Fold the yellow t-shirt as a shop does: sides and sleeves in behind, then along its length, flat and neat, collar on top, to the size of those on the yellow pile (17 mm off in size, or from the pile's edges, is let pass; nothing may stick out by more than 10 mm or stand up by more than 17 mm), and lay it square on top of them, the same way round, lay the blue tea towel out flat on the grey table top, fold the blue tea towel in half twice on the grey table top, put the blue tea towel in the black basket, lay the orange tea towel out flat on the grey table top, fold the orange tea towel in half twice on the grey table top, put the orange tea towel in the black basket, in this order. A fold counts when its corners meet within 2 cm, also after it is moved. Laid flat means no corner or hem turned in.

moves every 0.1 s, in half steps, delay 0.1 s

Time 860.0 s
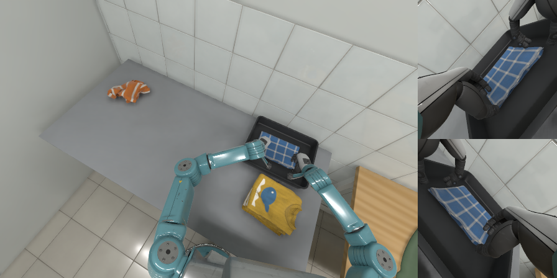C562 R618713332503599510525489596036t515521625i521573625m505572625e641670237 L578713352507599508438510422036t515478624i521428625m504428625e491683308

R500480502 L502482502
hold
L500500500
hold
R502500500 L500498500
R504494499502500500500 L500492500
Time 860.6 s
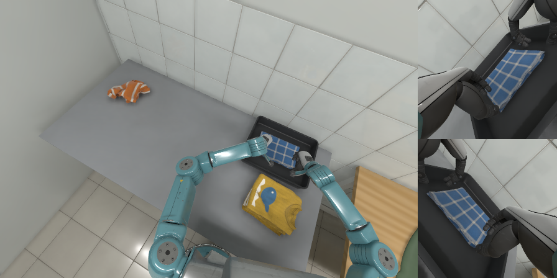C562 R618709332503600508525491597036t515521625i521573625m505572625e641668238 L578710352505600507438508422036t515478624i521428625m504428625e492680309

R508486497504498501500 L500484500502500498500
R517474494510496499500 L498470498505500497500
R527464492514494498500 L498460498505500497500
R534464489515492496500 L498458498505500497500e493480507
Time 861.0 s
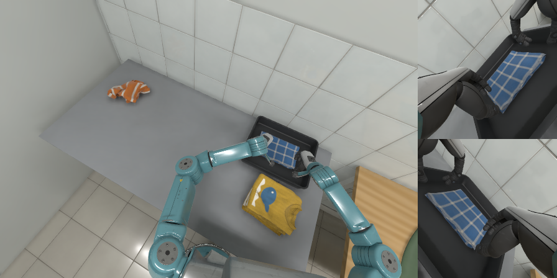C562 R620707332503599512523488597036t515521625i521573625m505572625e643667236 L578706352506599508438510422036t515478624i521428625m504428625e492679309

R540474488515492496500 L500460498505500497500e493480505
R542484486514494498500 L500466500505500497500e497484504
R547490485514494498500 L500468498
R551494485514492498500 L500472500
